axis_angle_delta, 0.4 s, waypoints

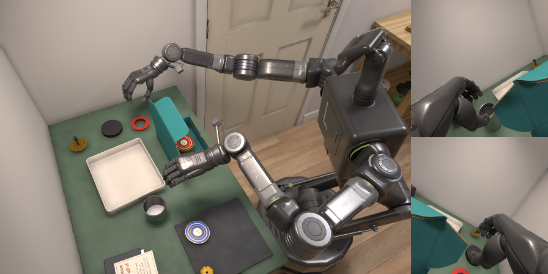R 806 -185 975, 32 38 -87, 80 39 46, 43, tips 15 17 124, 21 76 125, 4 76 125, -13 76 121, -28 78 109. L 658 154 977, 49 -2 -87, -83 -31 -46, 43, tips 15 -18 125, 21 -76 125, 4 -76 125, -13 -77 121, -28 -78 109. Base. Camera 607 674 1817, -5 -62 -78, -100 5 2

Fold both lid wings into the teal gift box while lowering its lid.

right position: -0.7 1.5 0.1; gripper: 4.4; thumb: 0.0 0.0 0.0; index: 0.0 0.0 0.0; middle: 0.0 0.0 0.0; ring: 0.0 0.0 0.0; little: 0.0 0.0 0.0
left position: 0.6 -1.4 0.0; gripper: 4.2; thumb: 0.0 0.0 0.0; index: 0.0 0.0 -0.1; middle: 0.0 0.0 0.0; ring: 0.0 0.0 0.0; little: 0.0 -0.1 0.0
base: 0.0 0.0 0.0
